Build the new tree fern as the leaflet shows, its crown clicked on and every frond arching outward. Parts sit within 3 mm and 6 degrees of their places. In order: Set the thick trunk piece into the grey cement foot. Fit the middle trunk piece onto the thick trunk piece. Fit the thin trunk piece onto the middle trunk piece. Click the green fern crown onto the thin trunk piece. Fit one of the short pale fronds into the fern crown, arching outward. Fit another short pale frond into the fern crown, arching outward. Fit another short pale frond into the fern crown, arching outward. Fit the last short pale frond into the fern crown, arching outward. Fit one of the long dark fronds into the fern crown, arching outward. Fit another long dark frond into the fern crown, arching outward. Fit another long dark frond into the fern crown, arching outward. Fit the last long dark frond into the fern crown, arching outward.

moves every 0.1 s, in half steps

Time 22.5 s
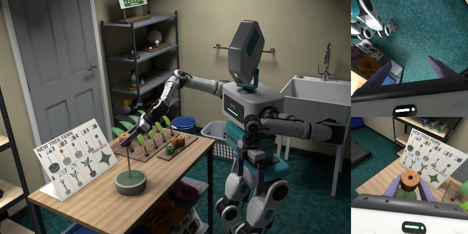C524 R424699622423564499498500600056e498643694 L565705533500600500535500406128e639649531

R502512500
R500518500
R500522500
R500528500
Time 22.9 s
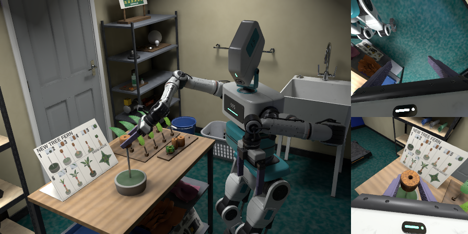C524 R425701622423564499498500600056e497644694 L565705533500600500535500406128e639649531

R496544500
R494564500e493526492
R494582500e493534488
R494594500e493540488
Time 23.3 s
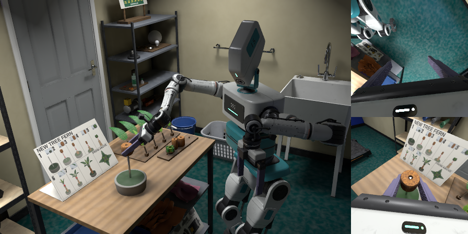C524 R425714622423564499498500600056e496649692 L565705533500600500535500406128e639649531

R494596500
R494594500
R494596500
R494596500
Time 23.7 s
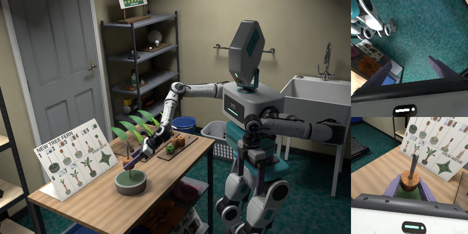C524 R425735622423564499498500600056e495661689 L565705533500600500535500406128e639649531

R494590500
R494566500
R494538500
R494516500
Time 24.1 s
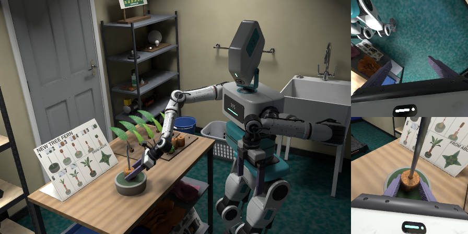C524 R425749622423564499498500600056e495670686 L565705533500600500535500406128e639649531

hold
hold
R498506500
R500500500498500498516
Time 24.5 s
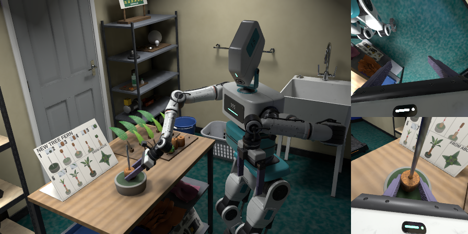C524 R425749622423564499498500600056e495670686 L565705533500600500535500406128e639649531

R502498498
hold
hold
hold
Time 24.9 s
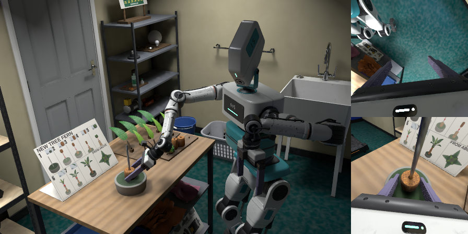C524 R425748622423564498498501600072e495669686 L565705533500600500535500406128e639649531

hold
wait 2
R522480500e500472506
R544460501
R554454502
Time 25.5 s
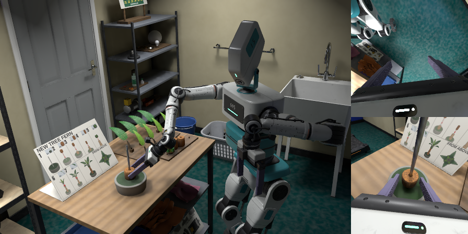C524 R431743622423564498498501600072e495664688 L565705533500600500535500406128e639649531

R550460502
R530476502
hold
hold
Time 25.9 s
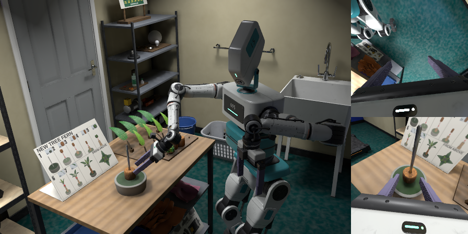C524 R437738622423564498498501600072e495659689 L565705533500600500535500406128e639649531

R500500500
hold
R500490500e500486500 L500490500e500486500
R500474500e500472500 L500474500e500472500
R500466500e500464500 L500466500e500464500
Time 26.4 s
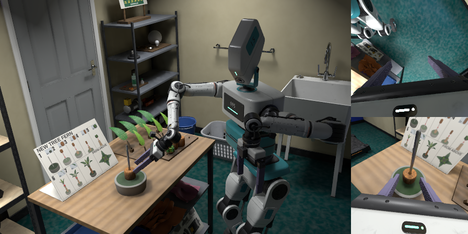C524 R437735622423564498498501600072e495656689 L565702533500600500535500406128e639646531

R500470500e500468500 L500470500e500468500
R500482500e500480500 L500482500e500482500
Le500496500
hold
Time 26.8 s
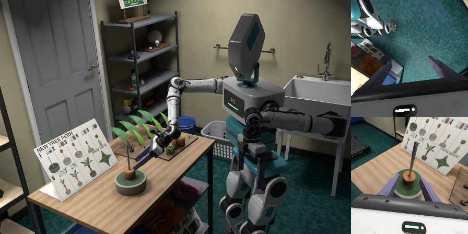C524 R437731622423564498498501600072e495652689 L565698533500600500535500406128e639642531

hold
hold
R500498500500500500491
R502496504
R507492512496504496500
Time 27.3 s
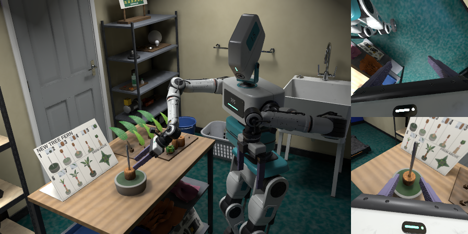C524 R437731623423564498498500600070e495652689 L565698533500600500535500406128e639642531

R521490538485520485500
R539492569476536476500
R553496592470548470500
R560500604467556466500
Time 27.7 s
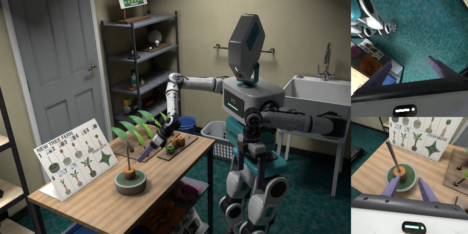C524 R445729636435576504523515596063e492649703 L565698533500600500535500406128e639642531

R565506609469564466500e497492592
R567508611475568468500e503496588
R567508609480570469500e506504584
R567510611484572471500e512504583
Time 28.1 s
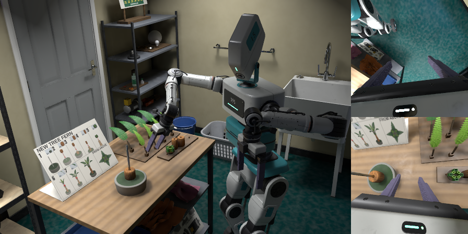C524 R459730660459590513570522568063e492648723 L565698533500600500535500406128e639642531

R567510611490574473500
R569510611496574472500
R569512611502574474500
R569512611506576477500
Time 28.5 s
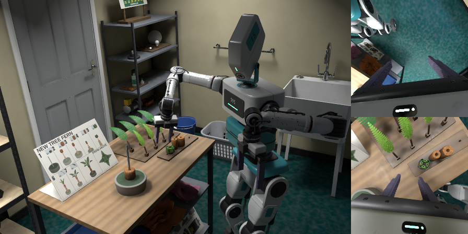C524 R473732684487596523598508519063e496650741 L565698533500600500535500406128e639642531

R569512611512576479500e527510562
R569512611517576481500e531510562
R569514611523574484500e530516556
R567516609527572484500e530514548
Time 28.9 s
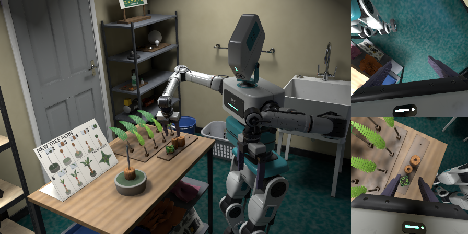C524 R488735709516593533593497463063e503653755 L565698533500600500535500406128e639642531

R560520598527562486500e527516540
R548522579525550490500
R530518546518530495500
R509510517508510497500
